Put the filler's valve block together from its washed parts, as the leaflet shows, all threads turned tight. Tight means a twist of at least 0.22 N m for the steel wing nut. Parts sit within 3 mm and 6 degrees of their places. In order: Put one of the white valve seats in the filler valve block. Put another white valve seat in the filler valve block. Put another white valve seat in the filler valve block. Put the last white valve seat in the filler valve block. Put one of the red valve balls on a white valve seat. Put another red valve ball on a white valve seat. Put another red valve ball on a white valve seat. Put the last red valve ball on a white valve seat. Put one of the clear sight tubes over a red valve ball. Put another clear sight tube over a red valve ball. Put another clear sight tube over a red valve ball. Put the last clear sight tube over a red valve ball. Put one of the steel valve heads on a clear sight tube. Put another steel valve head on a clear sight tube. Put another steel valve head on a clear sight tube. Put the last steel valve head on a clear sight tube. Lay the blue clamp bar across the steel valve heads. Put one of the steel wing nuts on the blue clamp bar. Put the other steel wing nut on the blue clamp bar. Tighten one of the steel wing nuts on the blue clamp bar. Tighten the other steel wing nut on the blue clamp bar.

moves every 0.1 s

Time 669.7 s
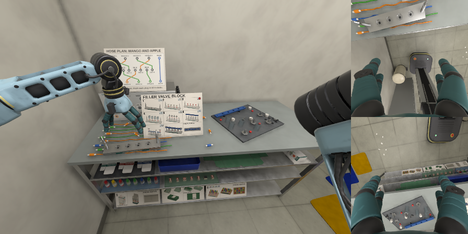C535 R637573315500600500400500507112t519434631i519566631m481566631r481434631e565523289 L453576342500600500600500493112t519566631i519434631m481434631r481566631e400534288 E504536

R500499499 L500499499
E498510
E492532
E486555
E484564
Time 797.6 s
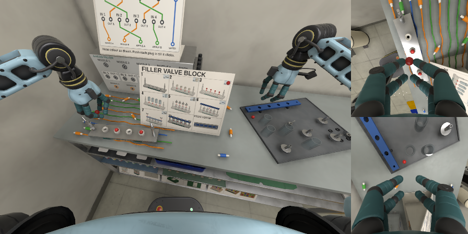C552 R602591352500600500474500403024t519480631i519520631m481520631r481480631e616548277 L428591328500600500542500591013t519514631i519485631m481489630r481509629e381546268 E500552

hold
hold
R503514502 L503499507
R505530506 L506499516
R507547509 L507500520
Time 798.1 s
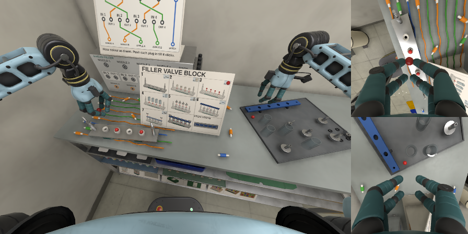C552 R603597354500600499474499403024t519480631i519520631m481520631r481480631e616549278 L429590332500600500542500591013t519514631i519485631m481489630r481509629e383545270 E500552

R509554511 L506500518
R508548509 L504499510
R506536506
R503520502 L500499499
R501508500
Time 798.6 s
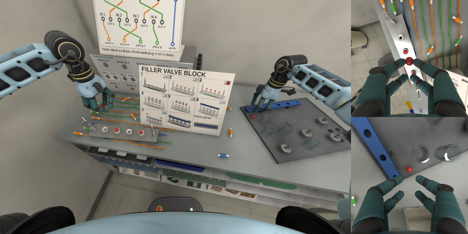C552 R606615357500600499474499403024t519480631i519520631m481520631r481480631e614555281 L430590335500600500542500591013t519514631i519485631m481489630r481509629e385545274 E500552

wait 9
L499500499
hold
hold
hold
R499511497505499503500
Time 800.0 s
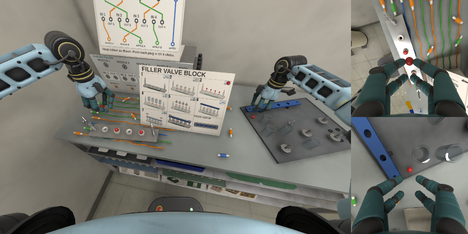C552 R606615357500600500474500403024t519480631i519520631m481520631r481480631e614556281 L430591335500600500542500591013t519514631i519485631m481489630r481509629e385545274 E500552

R499522496509498507500
R499529496511498509500
R501530497511498509500
R500528498508498507500
R500524498
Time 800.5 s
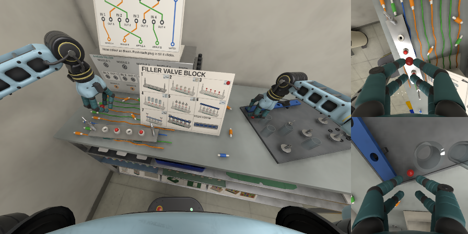C552 R606627357488598513476510403024t519480631i519520631m481520631r481480631e618560274 L430591335500600500542500591013t519514631i519485631m481489630r481509629e385545274 E500552

R499516499
R500509499t500506500i500495500m500496500r500504500
R500504499
Rt500506500i500495500m500496500r500504500
Rt500505500i500495500m500496500r500504500
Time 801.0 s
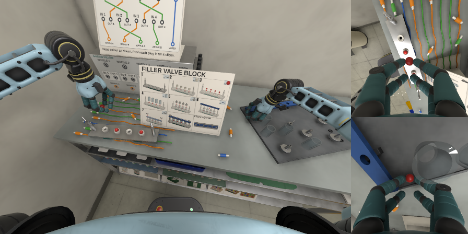C552 R606632357487598514476511403015t519485631i519516631m481516631r481484631e618562274 L430591335500600500542500591013t519514631i519485631m481489630r481509629e385545274 E500552

Rt500501499i500501500m500496500r500504500
Rt500500499i500500499m500496500r500504500
Rt500504499i500495499m500498500r500501500
Rt500505499i500492498m500497499r500503499
Rr500502499
